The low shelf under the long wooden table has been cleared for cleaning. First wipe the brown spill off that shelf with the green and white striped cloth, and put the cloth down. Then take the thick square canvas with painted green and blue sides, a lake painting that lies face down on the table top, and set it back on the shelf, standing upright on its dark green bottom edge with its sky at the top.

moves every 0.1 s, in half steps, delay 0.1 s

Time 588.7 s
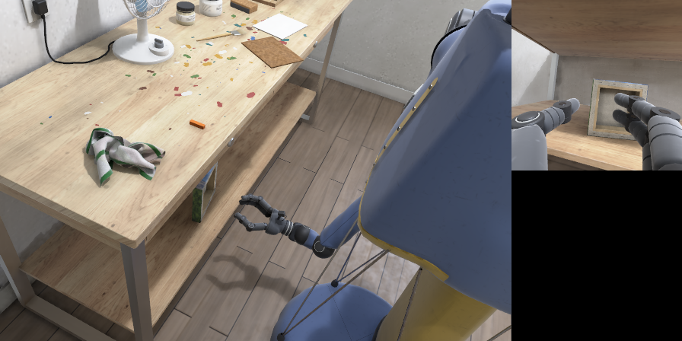C542 R525803523405479523524495597058t500459676i515539678m485539678e661725517

hold
hold
hold
hold
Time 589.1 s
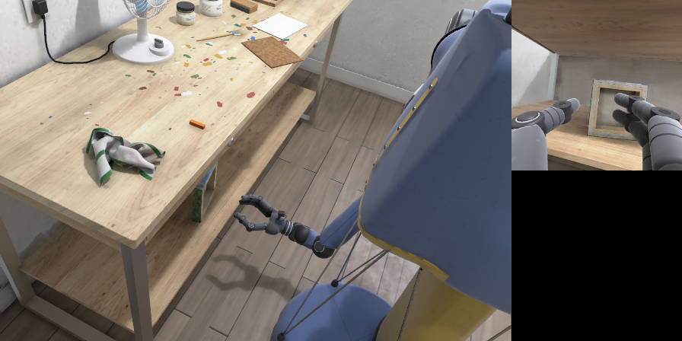C542 R525803523405478523524495597058t500459676i515539678m485539678e661725517

hold
hold
hold
hold
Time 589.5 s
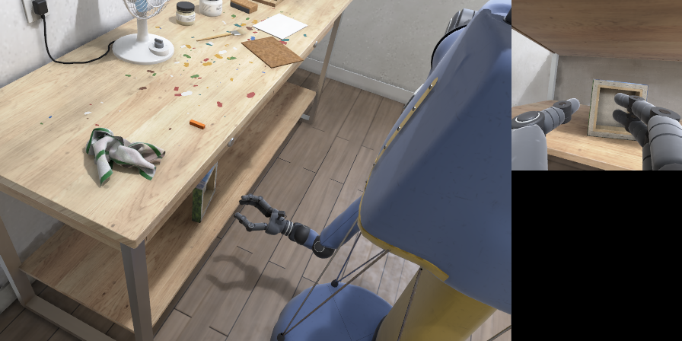C542 R525803523405478523524495597058t500459676i515539678m485539678e661725517

hold
hold
hold
hold
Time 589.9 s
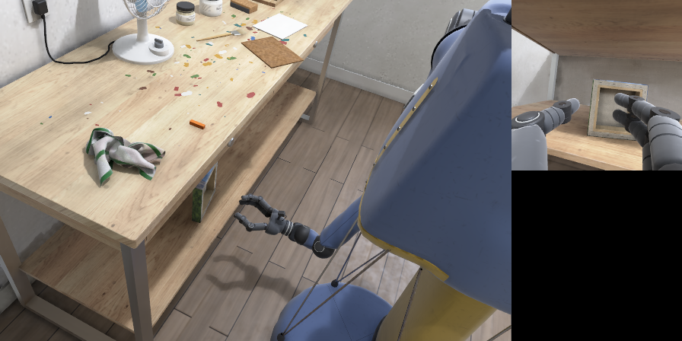C542 R525803523405478523524495597058t500459676i515539678m485539678e661725517

done
